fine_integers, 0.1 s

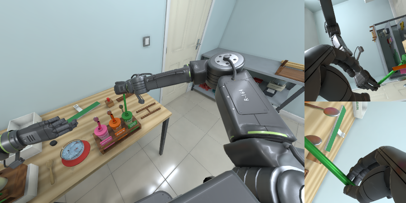R 629 -32 249, 82 -14 -56, 14 99 -6, 5, tips 14 29 104, 20 48 105, 6 47 105, -8 36 47, -18 35 42. L 457 192 271, 76 -54 -37, 47 84 -26, 36, tips 12 -15 104, 20 -64 105, 6 -64 105, -8 -34 55, -18 -33 49. Base. Head -20 43. Camera 132 -27 599, 68 -25 -68, -35 -94 0
62856,-3249,24914,1158,21604,-1386,538,1417,2930,10429,2022,4783,10520,635,4673,10519,-838,3601,4676,-1806,3460,4245,45747,19241,27132,3319,19659,-5864,3586,1222,-1534,10439,2001,-6351,10508,567,-6410,10506,-838,-3380,5541,-1834,-3338,4926,0,0,0,-3523,7501

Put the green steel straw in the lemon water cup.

61824,-3028,25251,1052,20662,-1581,0,1545,5155,9510,1816,3827,10131,478,3559,9942,-847,3620,4645,-1773,3461,4247,45743,19249,27126,3321,19652,-5862,3571,1233,-1564,10439,1998,-6354,10506,563,-6413,10503,-839,-3380,5546,-1821,-3339,4936,-3,1,0,-3494,7501
